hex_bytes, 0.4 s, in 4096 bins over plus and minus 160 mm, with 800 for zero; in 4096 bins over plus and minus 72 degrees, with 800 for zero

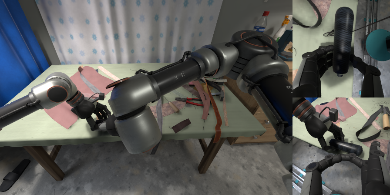R -112 361 333, -42 61 67, 86 4 50, 0, tips 0 -7 128, 23 84 143, 0 4 131, -23 89 140. L -184 454 400, 48 88 4, 8 0 -100, 39, tips 0 29 144, 23 -26 146, 0 -28 147, -23 -25 146. Base. Head -12 38. Camera 485, 0 62 79, 100 0 0

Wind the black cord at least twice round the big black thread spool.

B3A7FF5948D68367ADFFF800800800800800800800800800800800800800800800800800800CF2800800800800800800800800800800800800800800800800800
